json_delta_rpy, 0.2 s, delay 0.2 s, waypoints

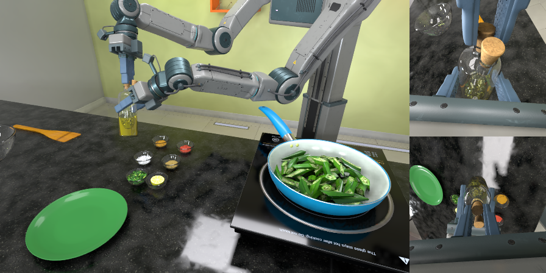R 765 14 219, 17 36 -92, -59 -70 -39, 17. L 785 40 140, 67 -51 -54, -73 -57 -37, 53. Camera 861 798 431, -36 -80 -48, -91 41 -2

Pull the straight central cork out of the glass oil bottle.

{"right": {"position": {"x": -2.1, "y": -4.6, "z": 15.0}, "rotation": {"roll": 0.0, "pitch": -0.1, "yaw": 0.0}, "grip": 0.00}, "left": {"position": {"x": 0.0, "y": -0.5, "z": 1.4}, "rotation": {"roll": -0.7, "pitch": 0.4, "yaw": -0.3}, "grip": 0.39}}
